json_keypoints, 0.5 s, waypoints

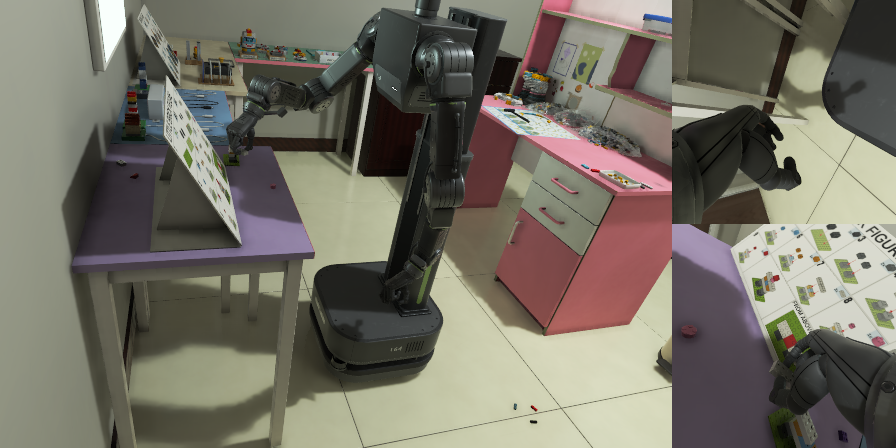R 525 -31 819, 2 2 -100, 79 62 3, 5, tips 15 26 90, 15 50 92, 6 37 54, -8 34 49, -18 33 44. L 67 242 426, 2 42 -91, -97 23 8, 16, tips 14 -20 91, 14 -60 92, 6 -37 62, -8 -34 55, -18 -33 50. Base. Camera 674 1213 1361, -31 -80 -51, -95 28 13
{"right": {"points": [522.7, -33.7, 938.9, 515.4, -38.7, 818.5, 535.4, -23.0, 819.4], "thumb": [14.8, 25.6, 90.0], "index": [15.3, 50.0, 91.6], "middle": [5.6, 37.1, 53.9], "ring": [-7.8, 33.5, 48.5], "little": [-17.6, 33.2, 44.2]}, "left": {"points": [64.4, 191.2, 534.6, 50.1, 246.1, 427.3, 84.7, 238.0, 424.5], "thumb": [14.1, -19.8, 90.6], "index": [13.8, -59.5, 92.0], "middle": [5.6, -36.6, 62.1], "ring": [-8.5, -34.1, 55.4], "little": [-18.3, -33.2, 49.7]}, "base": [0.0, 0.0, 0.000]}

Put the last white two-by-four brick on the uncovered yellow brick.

{"right": {"points": [536.6, -107.5, 957.2, 532.0, -108.6, 836.9, 551.4, -103.6, 837.8], "thumb": [15.3, 29.3, 88.5], "index": [16.1, 45.1, 89.4], "middle": [5.6, 38.1, 53.0], "ring": [-7.8, 33.6, 48.3], "little": [-17.2, 33.2, 44.1]}, "left": {"points": [63.8, 193.0, 534.6, 49.7, 247.1, 426.9, 84.7, 238.5, 424.1], "thumb": [13.9, -19.3, 90.6], "index": [13.6, -59.4, 91.9], "middle": [5.6, -36.5, 61.4], "ring": [-8.5, -34.1, 55.5], "little": [-17.7, -33.4, 48.7]}, "base": [0.0, 0.5, 0.000]}
